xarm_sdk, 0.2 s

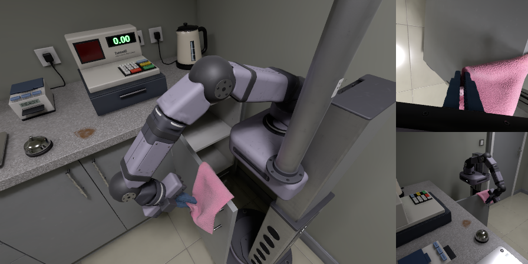R 97 345 796, -4 -57 -82, -5 -82 57, 8. Camera -197 483 1396, 64 -39 -66, -55 -84 -4
arm.set_servo_cartesian([96.6, 345.1, 796.3, 145.1, 0.0, -3.5])
arm.set_gripper_position(54)

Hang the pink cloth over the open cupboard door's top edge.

arm.set_servo_cartesian([96.6, 345.2, 796.2, 145.1, 0.0, -3.5])
arm.set_gripper_position(320)
